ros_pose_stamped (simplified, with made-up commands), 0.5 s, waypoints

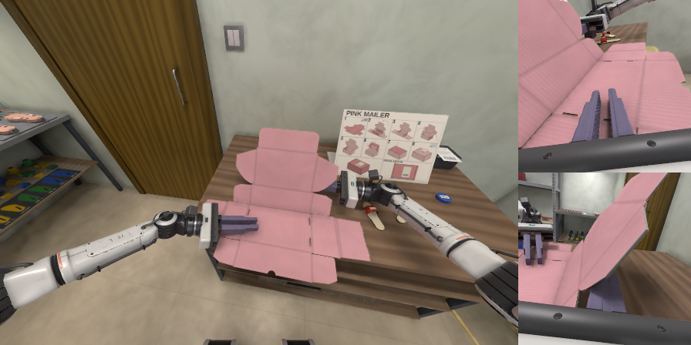R 587 -164 758, 32 94 -10, 95 -33 0, 0. L 452 17 697, 17 -94 -28, -98 -17 -1, 15. Base. Head 0 43. Camera 151 0 1208, 73 0 -68, 0 -100 0
right_pose: {position: {x: 0.5872, y: -0.1643, z: 0.7583}, orientation: {x: -0.605, y: -0.430, z: -0.544, w: 0.390}}
right_gripper: {position: 0.0000}
left_pose: {position: {x: 0.4521, y: 0.0174, z: 0.6967}, orientation: {x: 0.612, y: -0.517, z: 0.461, w: 0.382}}
left_gripper: {position: 0.0150}
base: {forward: 0.0000, left: 0.0000, turn_left: 0.000}
head: {pan: 0.001, tilt: 0.750}

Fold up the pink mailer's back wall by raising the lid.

right_pose: {position: {x: 0.5233, y: -0.1551, z: 0.7839}, orientation: {x: -0.573, y: -0.502, z: -0.484, w: 0.429}}
right_gripper: {position: 0.0001}
left_pose: {position: {x: 0.4500, y: 0.0219, z: 0.6787}, orientation: {x: 0.624, y: -0.525, z: 0.444, w: 0.371}}
